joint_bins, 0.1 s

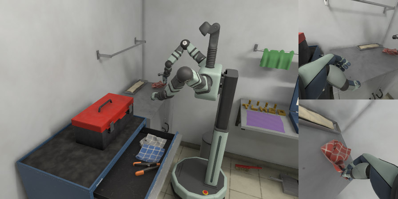R joints 131 20 23 111 62 5 48, 487 -332 994, 1 -2 -100, 43 -90 2, 0, tips 12 34 106, 17 44 106, 3 42 106, -11 38 102. L joints 161 55 -16 142 -19 6 -27, 391 163 1065, -1 -77 -64, -100 0 1, 49, tips 12 -8 104, 18 -70 105, 3 -70 105, -10 -71 102. Torso joints 798. Base. Camera -22 1515 1734, 30 -85 -44, -94 -35 2

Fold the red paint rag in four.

133 127 131 128 131 125 124 0 128 128 128 128 128 128 128 128 128 128 128 128 128 128 128 128 128 128 128 156 128 128 128 128 128 128 128 128 128 128 128 128 128 128 128 128
